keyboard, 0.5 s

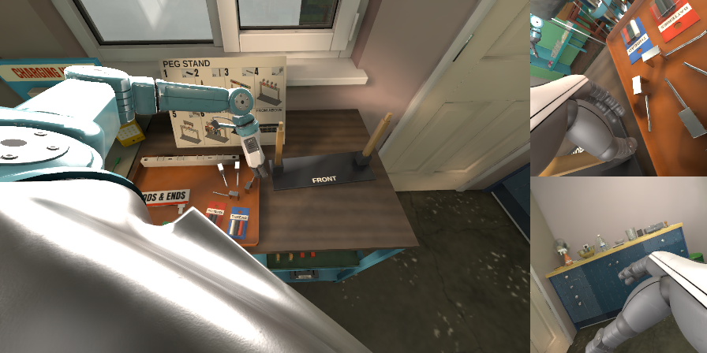R 500 502 -233, 45 34 83, 89 -25 -38, 96, tips 15 -12 123, 21 106 124, 4 106 125. L -20 542 412, 19 95 24, -29 -18 94, 36, tips 15 -22 124, 21 -73 125, 4 -72 125. Base. Head 38 55. Camera 603, 0 82 57, 100 0 0

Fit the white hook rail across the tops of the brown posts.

L> a76 r9 w20 k9 e8 j16
